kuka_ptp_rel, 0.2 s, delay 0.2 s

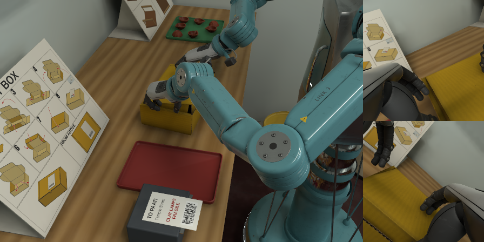R joints 72 15 -90 109 21 -99 97, 469 -14 101, 12 -2 -99, 98 -13 12, 68, tips 15 5 124, 22 87 126, 5 89 125. L joints 53 45 -61 108 45 -54 60, 518 126 101, -5 -41 -91, -99 11 0, 38, tips 11 -19 125, 21 -72 126, 4 -71 126. Torso joints 315. Base. Camera 311 893 700, 16 -75 -64, -98 -21 0

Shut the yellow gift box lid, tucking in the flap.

R: PTP_REL {A1 -0.52, A2 0.03, A3 2.70, A4 -2.39, A5 5.76, A6 0.84, A7 -2.88}
R: GRIP(70.3)
L: PTP_REL {A1 -5.11, A2 8.64, A3 2.29, A4 8.18, A5 -6.00, A6 3.06, A7 3.62}
L: GRIP(36.8)
L: SET_thumb({thumb_x 1.0, thumb_y -0.8, thumb_z 0.2})
